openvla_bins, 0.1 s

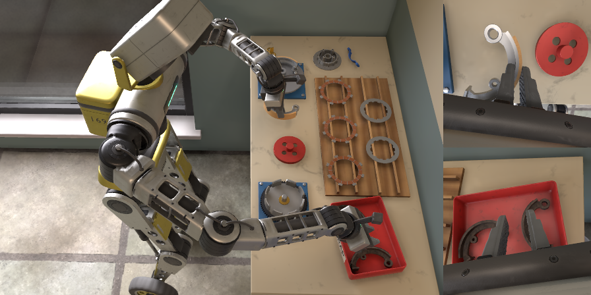R 409 240 1432, 67 29 69, 23 80 -56, 27. L 194 -114 1711, 26 59 77, -19 81 -55, 9. Base. Camera 1435, -2 -57 -82

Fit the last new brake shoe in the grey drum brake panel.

128 126 126 128 128 128 63 130 113 128 128 123 121 1 128 128 128
